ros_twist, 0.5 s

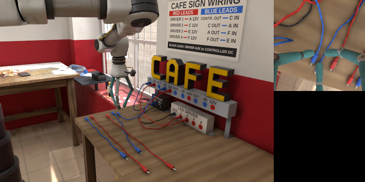R 522 11 62, 0 0 -100, -98 21 0, 24, tips 0 -19 200, 16 9 199, -16 9 199. Base. Camera 54 -809 433, 54 78 -30, 82 -57 0

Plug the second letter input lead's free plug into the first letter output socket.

twist: {linear: {x: -0.001, y: 0.001, z: -0.029}, angular: {x: -0.01, y: 0.00, z: 0.02}}
gripper: {position: 0.024}
thumb: {thumb_x: 0.000, thumb_y: 0.000, thumb_z: 0.000}
index: {index_x: 0.000, index_y: 0.000, index_z: 0.000}
middle: {middle_x: 0.000, middle_y: 0.000, middle_z: 0.000}
cmd_vel: {linear: {x: 0.000, y: 0.000}, angular: {z: 0.000}}
